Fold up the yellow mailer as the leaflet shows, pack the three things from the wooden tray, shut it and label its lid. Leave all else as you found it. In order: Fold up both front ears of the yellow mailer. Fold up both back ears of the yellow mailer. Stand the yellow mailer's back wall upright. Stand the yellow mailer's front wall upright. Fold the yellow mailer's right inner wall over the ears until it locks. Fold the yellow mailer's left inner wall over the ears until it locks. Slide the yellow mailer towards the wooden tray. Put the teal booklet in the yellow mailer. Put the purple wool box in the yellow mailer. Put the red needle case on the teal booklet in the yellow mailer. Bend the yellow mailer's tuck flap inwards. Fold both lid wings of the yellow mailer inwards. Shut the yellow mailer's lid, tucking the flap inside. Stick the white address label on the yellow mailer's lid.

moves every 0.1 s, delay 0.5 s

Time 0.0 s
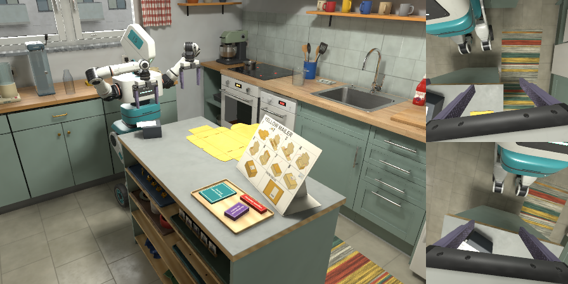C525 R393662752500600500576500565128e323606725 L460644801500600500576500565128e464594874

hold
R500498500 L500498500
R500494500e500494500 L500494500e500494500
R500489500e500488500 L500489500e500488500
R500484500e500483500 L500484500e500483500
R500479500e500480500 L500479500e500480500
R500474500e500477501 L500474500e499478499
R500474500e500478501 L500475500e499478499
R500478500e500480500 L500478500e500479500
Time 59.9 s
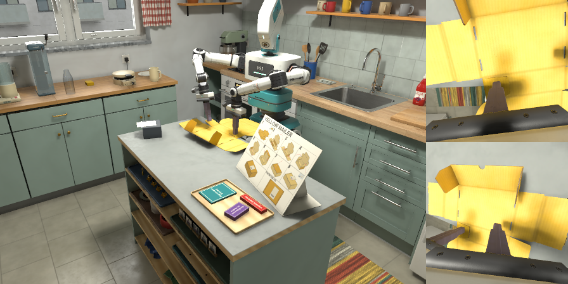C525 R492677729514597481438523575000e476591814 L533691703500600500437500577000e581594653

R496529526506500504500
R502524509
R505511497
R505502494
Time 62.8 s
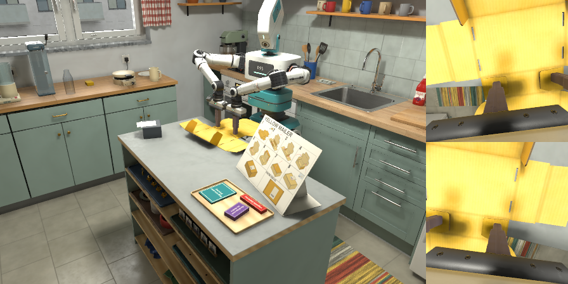C525 R507692735500600500437500577000e476593796 L533691703500600500437500577000e581594653

R482479512 L486480514
R491459503e504478515 L498459505
R493455488496500497500 L511453503500504502500
R490465473491500492500 L522462508499508504500
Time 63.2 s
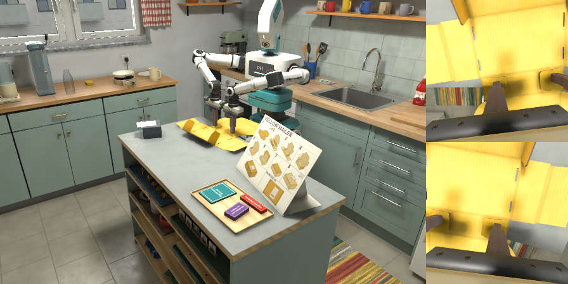C525 R499692740500600500433500575000e476593805 L526691710500600500433501574000e574596659

R484483460487500487500 L533480514498513506500
R483498451484500485500 L540498515497517507500e514485492
R490507447485500486500 L534517507497517508500e509496494
R498512446487500488500 L522528499497516507500
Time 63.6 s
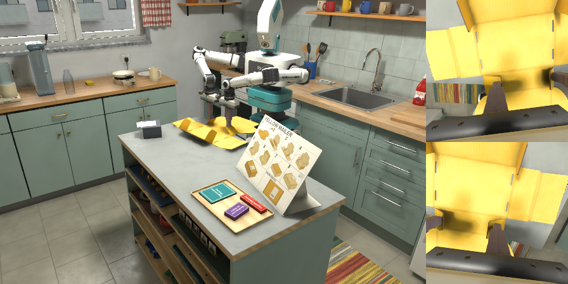C525 R493678741502600497432504573000e477588813 L525678714499600499433500575000e574589661

R505517446488500490500 L513524498499512505500
R509519448489500491500 L507513499500506502500
R511517452490500492500 L503505499500502501500
R510515458492501493500 L501502500
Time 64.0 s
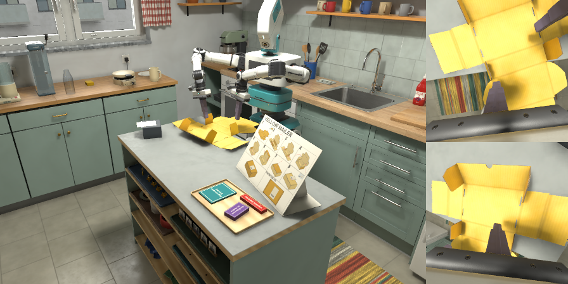C525 R488675722522595477435532569000e475594810 L540675718487599497452497588000e580583657

R507511472495501496500 L500501500
R504506485497500498500
R502502493
R501501497499500500500
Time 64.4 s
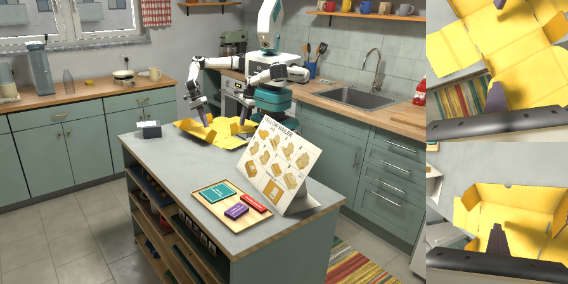C525 R490682700536586463441551563000e475606797 L543682717481598497462495593000e581586655

R501501499
hold
hold
hold
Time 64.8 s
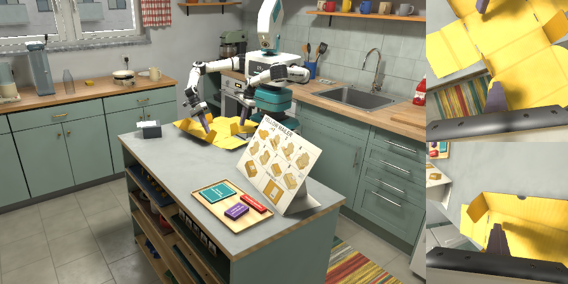C525 R492684691539582459444557560000e477611791 L543682717481598497462495593000e581586655

R506511493500501500500 L501507493499501500500
R511521487500502500500 L501514487499502500500
R510523489 L498515488
R505517494 L495510492
R502509499 L494499495501500500500
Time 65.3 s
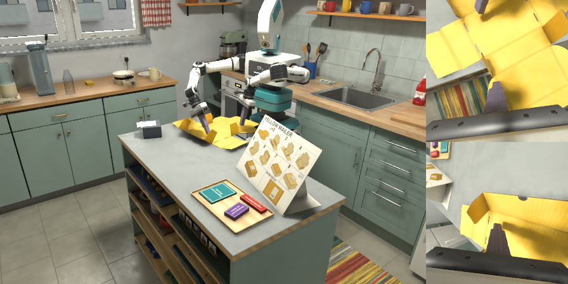C525 R492685691539582458444557560000e477611791 L543682717481598497462495593000e581586655

L494489495502500499500
L493484493503500496500
L492484492505500494500
L489484490506501493500
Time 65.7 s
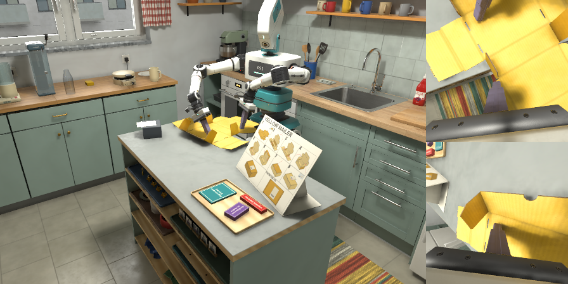C525 R496692687539582458445557561000e478615787 L543688713481598497464496593000e583589653

L487485487507501493500
L484486486507500493500
R502508501 L482488484507500493500
L481491483507500493500
